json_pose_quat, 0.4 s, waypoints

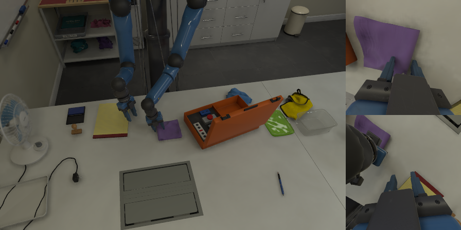R 486 -234 150, 18 19 -97, 71 -71 0, 39. L 490 -82 19, 0 24 -97, 1 -97 -24, 45. Base. Camera 1445 -150 1182, -67 11 -74, 17 99 0
{"right": {"position": [0.486, -0.234, 0.150], "rotation": [0.051, -0.916, -0.379, -0.121], "gripper": 0.039}, "left": {"position": [0.490, -0.082, 0.019], "rotation": [0.120, -0.993, -0.005, 0.000], "gripper": 0.045}, "base": [0.000, 0.000, 0.000]}

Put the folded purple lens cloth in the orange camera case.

{"right": {"position": [0.487, -0.234, 0.150], "rotation": [0.052, -0.916, -0.379, -0.120]}, "left": {"position": [0.490, -0.081, 0.014], "rotation": [0.124, -0.992, -0.005, 0.000], "gripper": 0.039}}
